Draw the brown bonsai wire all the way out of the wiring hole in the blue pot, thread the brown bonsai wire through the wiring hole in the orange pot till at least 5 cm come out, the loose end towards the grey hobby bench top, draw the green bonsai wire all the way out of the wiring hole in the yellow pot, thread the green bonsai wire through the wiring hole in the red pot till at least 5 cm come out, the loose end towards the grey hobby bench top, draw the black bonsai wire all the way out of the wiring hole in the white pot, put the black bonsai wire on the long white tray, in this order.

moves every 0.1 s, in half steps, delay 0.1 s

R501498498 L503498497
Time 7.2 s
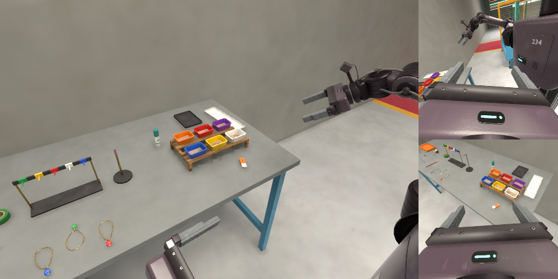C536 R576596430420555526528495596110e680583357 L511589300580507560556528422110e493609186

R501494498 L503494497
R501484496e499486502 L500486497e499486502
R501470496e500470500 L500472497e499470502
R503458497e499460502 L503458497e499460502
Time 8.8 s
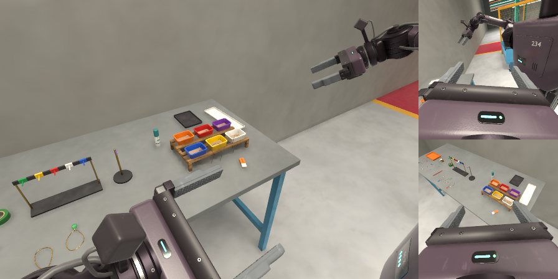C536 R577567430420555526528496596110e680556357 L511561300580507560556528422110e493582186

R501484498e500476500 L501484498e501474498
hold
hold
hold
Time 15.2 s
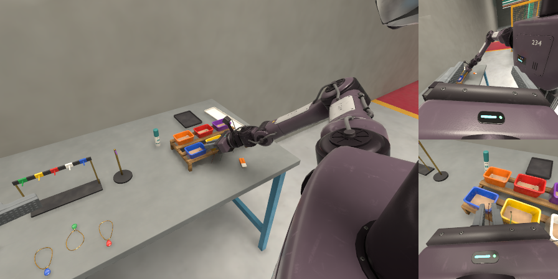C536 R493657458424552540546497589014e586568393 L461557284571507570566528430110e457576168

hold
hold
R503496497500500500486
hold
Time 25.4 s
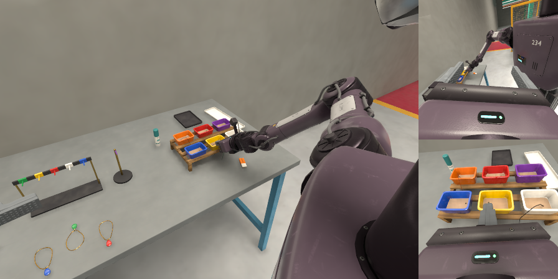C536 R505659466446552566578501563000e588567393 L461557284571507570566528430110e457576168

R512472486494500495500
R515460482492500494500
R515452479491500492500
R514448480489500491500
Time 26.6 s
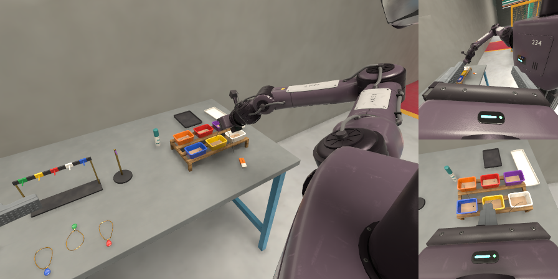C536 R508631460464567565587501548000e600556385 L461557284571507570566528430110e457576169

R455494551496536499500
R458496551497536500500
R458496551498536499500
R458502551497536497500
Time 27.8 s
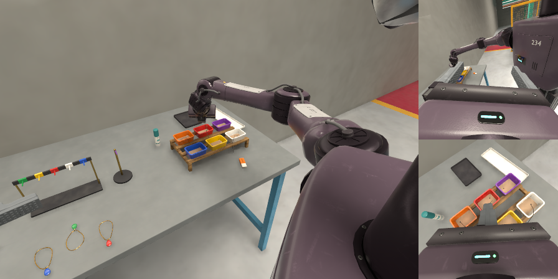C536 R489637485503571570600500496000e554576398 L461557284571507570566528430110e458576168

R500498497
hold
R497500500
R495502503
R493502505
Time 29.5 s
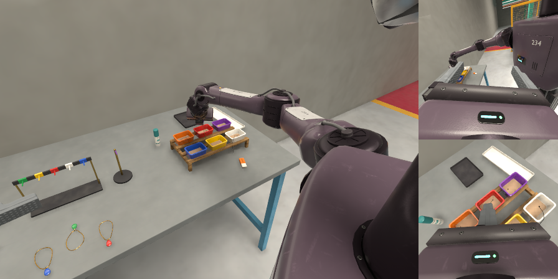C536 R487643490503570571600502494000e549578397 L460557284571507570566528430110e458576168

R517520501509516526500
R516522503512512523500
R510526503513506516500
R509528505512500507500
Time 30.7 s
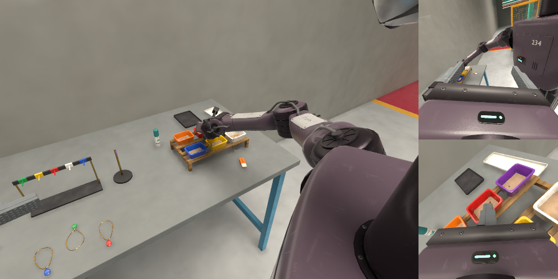C536 R492659495490554584597525496000e557585396 L461557284571507570566528430110e457576168

hold
R501496498500500500516
hold
hold
hold
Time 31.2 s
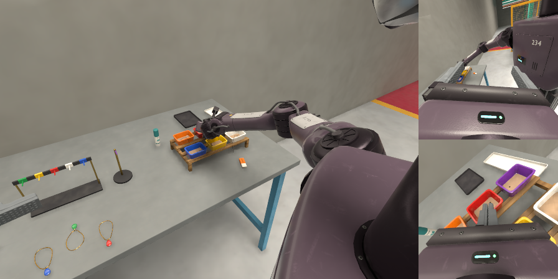C536 R492658495490554584597525496008e557585396 L461557284571507570566528430110e457576168

hold
hold
R501496496
R502484491
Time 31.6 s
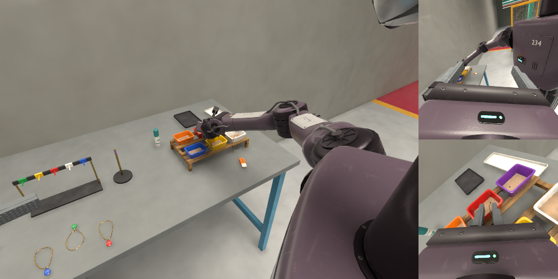C536 R492658495490554584597525496016e557585396 L461557284571507570566528430110e457576168

R507468485500502500508
R522452474495508496500
R541444464491516490500
R567454460487524487500
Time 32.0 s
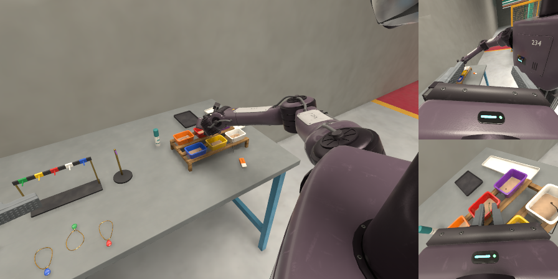C536 R495651491494556583597523491016e562582397 L461557285571507570566528430110e457576168

R589476459484528484500
R599494463484528482500
R599504468486528483500
R586524478486528486500
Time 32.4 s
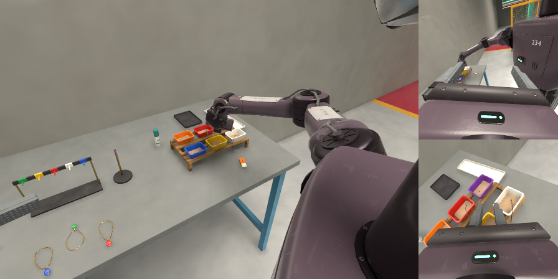C536 R514647483517564575595509471024e568577397 L461557284571507570566528430110e457576168

R571540489486524486500
R543542499491516490500
R520534504
R509518502
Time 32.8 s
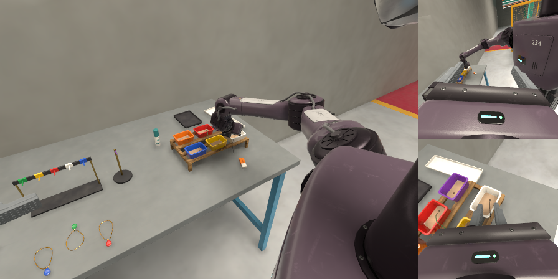C536 R526655482533567567590499457024e565580397 L460557285571507570566528430110e457576168

hold
hold
R503498497
R503500497500500500490
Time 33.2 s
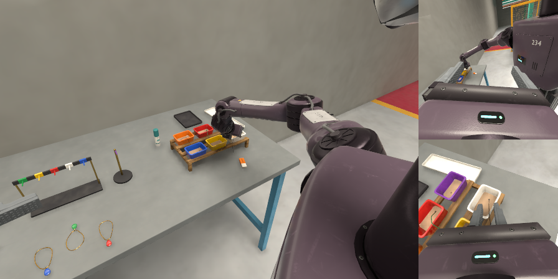C536 R527656482533567566590499457024e565581397 L461557284571507570566528430110e457576168

R503504497
R501508498
R503510500
R504510498
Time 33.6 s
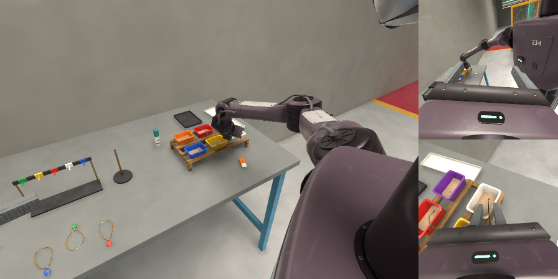C536 R527658483533567566590498457015e565581397 L461557284571507570566528430110e457576168

hold
hold
R500498497502500501486
hold
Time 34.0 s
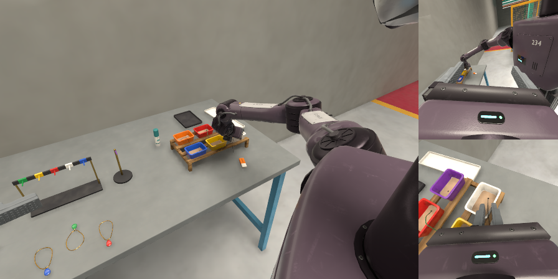C536 R527659483533567566590499457007e564582397 L461557284571507570566528430110e457576168

hold
hold
R501496496
R499488489500496500500
R498476480500490500500
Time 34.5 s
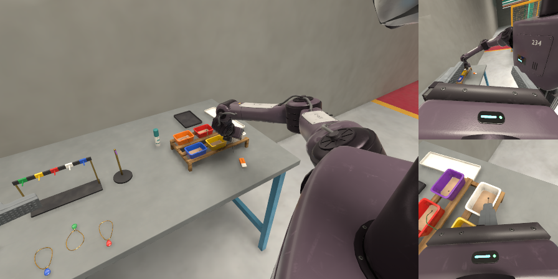C536 R527659482533567567590499457000e565582397 L460557285571507570566528430110e457576168

R501462477500486503500
R504454480500484503500
R507450488502484501500
R508448494502484501500
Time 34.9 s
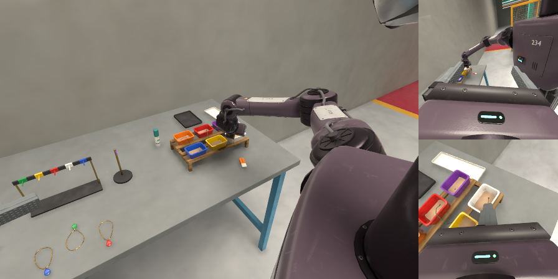C536 R527651478524567570595500467000e573576396 L461557284571507570566528430110e457576168

R508448499499484502500
R509448502499486502500
R505446497502490501500
R503444490
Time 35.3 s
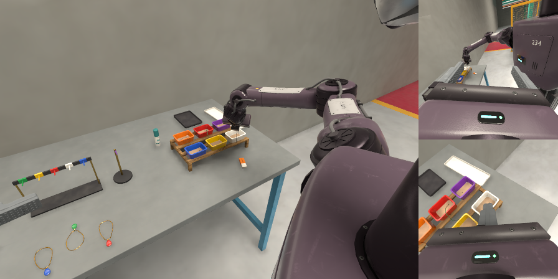C536 R529640478516568572598501478000e582569395 L461557284571507570566528430110e457576168

R502440488500498500500
R501436493
R501446496
R500462497
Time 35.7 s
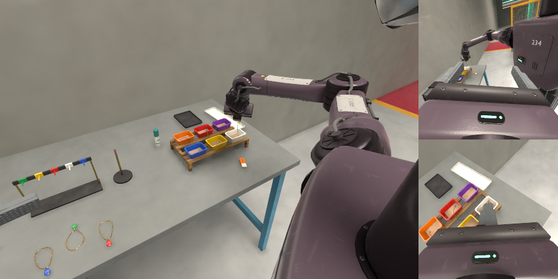C536 R529627477514567573598501480000e586565394 L461557284571507570566528430110e457576168

R500480497
R501492498
hold
hold
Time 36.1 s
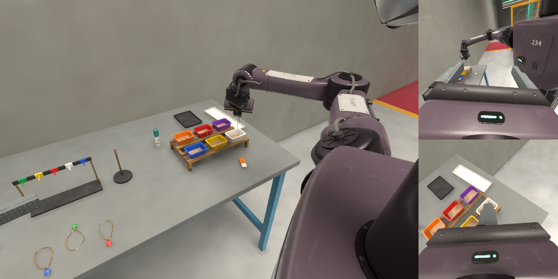C536 R529624477514567572598501480000e586564393 L461557284571507570566528430110e457576168

hold
B501495500
B503487500
B505477500
B506469500
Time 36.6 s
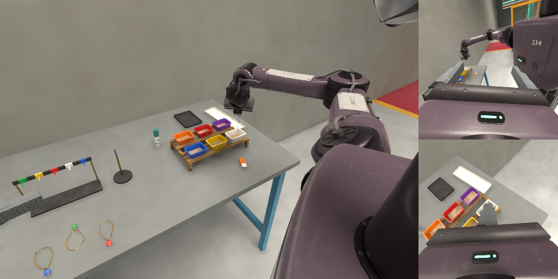C536 R529623480514567573598501480000e587564396 L461557286571507570566528430110e458576171

B507461500
B509454501
B510449501
B511446500
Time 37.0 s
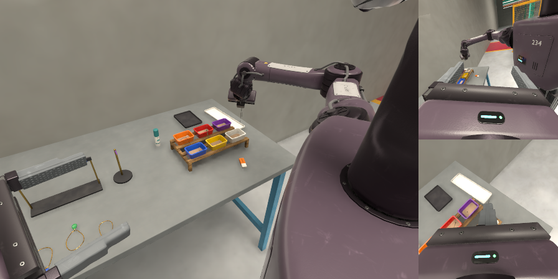C536 R534623498514567573598501480000e591564412 L466557305571507570566528430110e462576187

B511443500
B511442501
B511443501
B510446500
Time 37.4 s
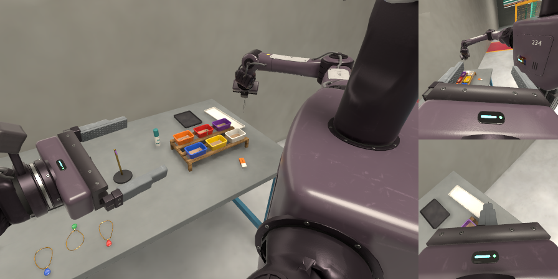C536 R541624523514567573598501480000e597564437 L473557331571507570566528430110e470576211

B510450500
B509454500
B507461500
B506469500
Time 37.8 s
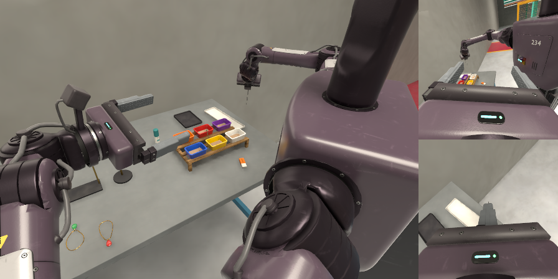C536 R547624545514567572598501480000e604564459 L479557352571507570566528430110e476576233

B505477500
B503486500
hold
hold
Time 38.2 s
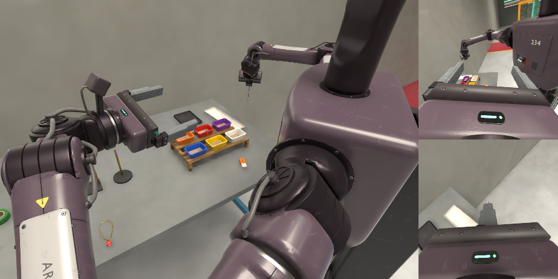C536 R549624554514567572598501480000e607564470 L481557361571507570566528430110e479576244

hold
hold
hold
hold
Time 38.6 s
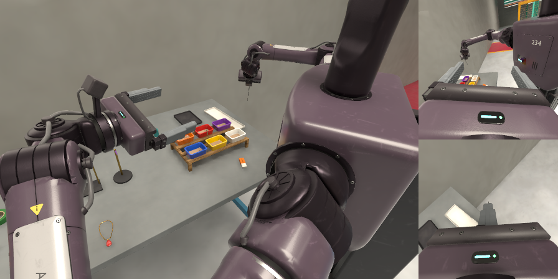C536 R549623552514567573598501480000e606564469 L481557359571507570566528430110e479576244

hold
R501496496
hold
hold
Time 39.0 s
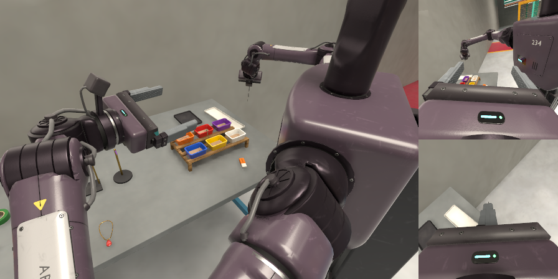C536 R549624553514567573598501480000e606564470 L481557360571507570566528430110e478576244

hold
R491504495504488498500
R479510491507476495500
R476512485509470495500
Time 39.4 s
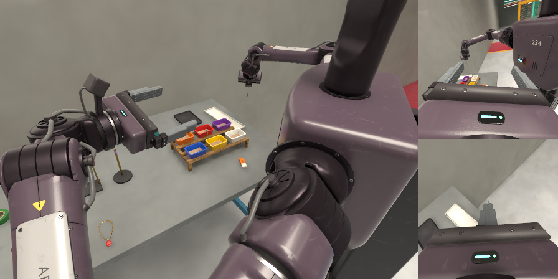C536 R547625553510566575599500486000e607563469 L481557360571507570566528430110e479576244

R473512485511466493500
R473514488511464493500
R472516490511464493500
R474514491511464493500
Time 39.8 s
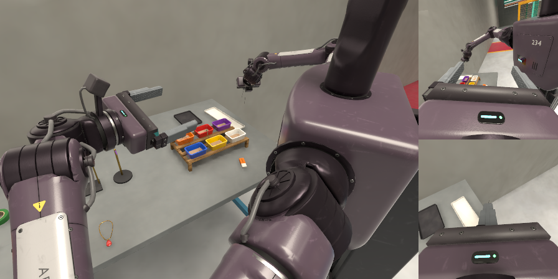C536 R541628550494560580599495511000e612559467 L481557360571507570566528430110e479576244

R472514493512464495500
R474514494512464495500
R475514495509464495500
R476512498509464495500
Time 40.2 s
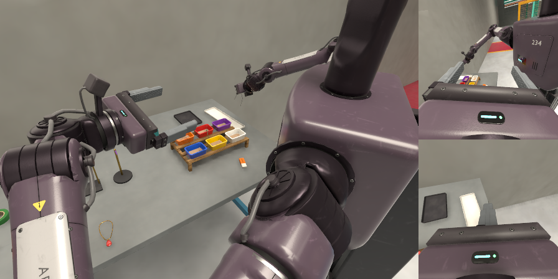C536 R535632549475554580592488537000e615556465 L481557360571507570566528430110e478576244

R474514500511464493500
R474514500512464495500
R476514501512464495500
R476512504511464493500
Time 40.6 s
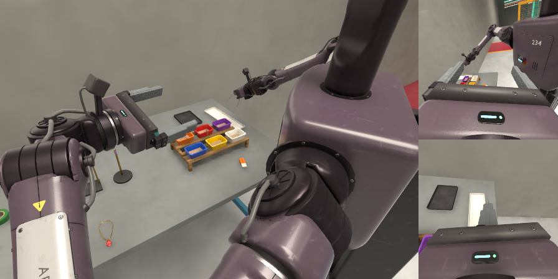C536 R529635549456549575578480559000e614556465 L481557360571507570566528430110e478576244

R475512505511464493500
R475512505511464493500
R474512507511466493500
R472512508509466495500
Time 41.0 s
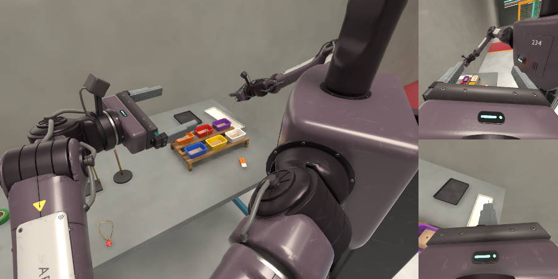C536 R523639551439547564558471576000e612559467 L481557360571507570566528430110e478576244

R474516509509464495500
R477520509511464493500
R478524511511466493500
R484530513512466495500
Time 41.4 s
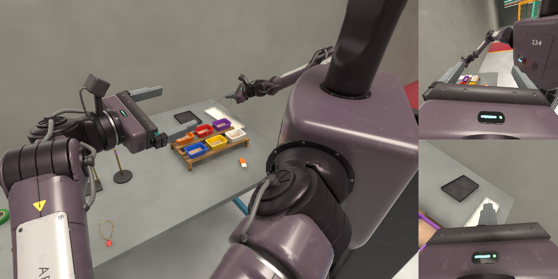C536 R517643554426545549534462586000e608567469 L481557360571507570566528430110e478576244

R488534514511466493500
R495534512509470495500
R501528508508476496500
R503516503505486497500
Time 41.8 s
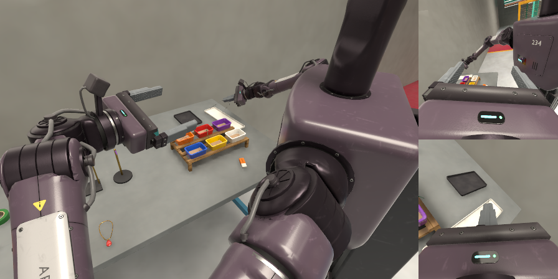C536 R515651557417545534511455588000e599578471 L481557360571507570566528430110e479576244

hold
hold
hold
hold
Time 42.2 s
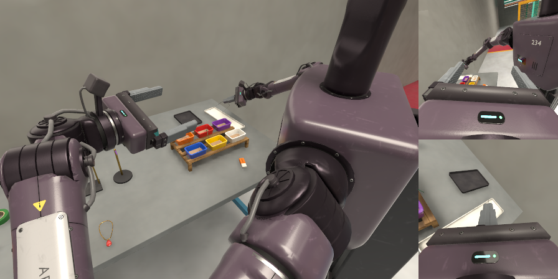C536 R515652558417545531507453588000e596581471 L481557360571507570566528430110e479576244

hold
R502512494500502503500
R505526491500504503500
R503534490500504503500
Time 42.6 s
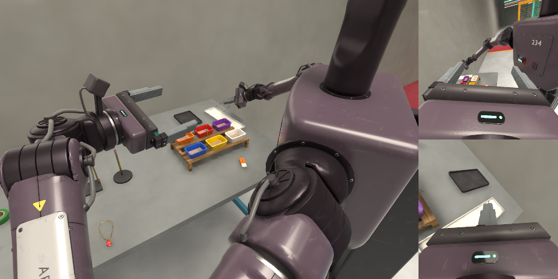C536 R515655557416545532509453588000e596582471 L481557360571507570566528430110e479576244

R502536488502504504500
R499534476502500501500
R498526467501498498500
R500524466501498498500
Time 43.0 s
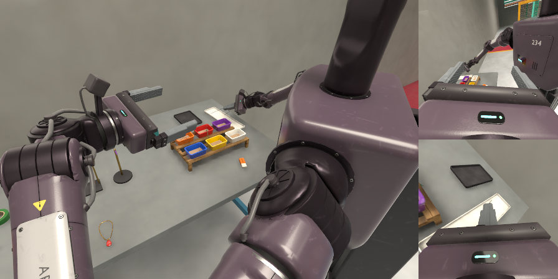C536 R515663554416544533510453588000e595587469 L481557360571507570566528430110e479576244

R501528467501496498500
R500532472501496498500
R501534477501496498500
R500528484501496498500
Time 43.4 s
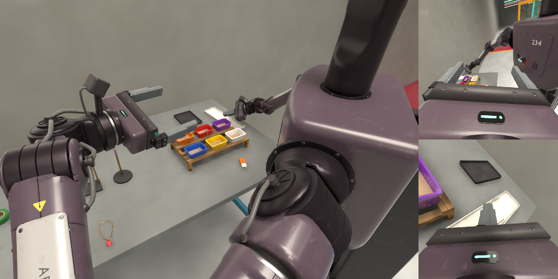C536 R515670548416544531507452587000e596589468 L481557360571507570566528430110e479576244

R500522487501498498513
R502510491
hold
hold
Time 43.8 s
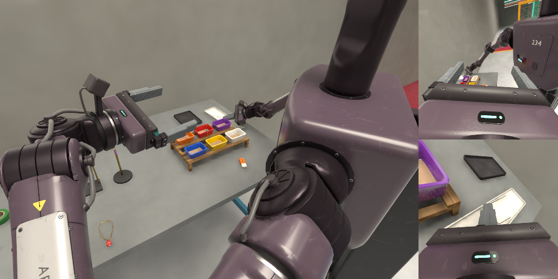C536 R515674546416545531506451587000e594593467 L481557360571507570566528430110e479576244

hold
hold
hold
hold
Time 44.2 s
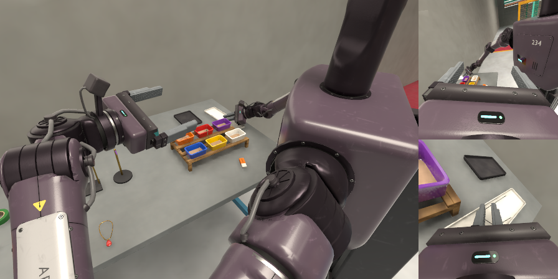C536 R515674546416545531506452587013e594593467 L481557360571507570566528430110e479576244

R503484497498500499500
R504468495496502499540
R505448497489506501540
R505434497477512502540
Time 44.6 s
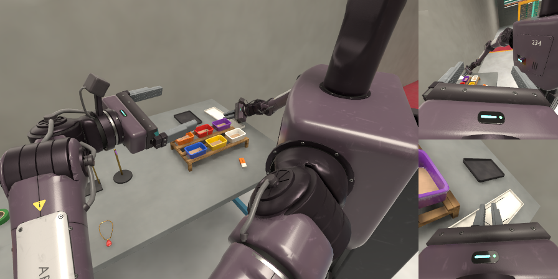C536 R516670546417546530507454589013e596589468 L481557360571507570566528430110e479576244

R497422500475516502540
R485422503472516503540
R474428507472514503540
R470436508476512501540
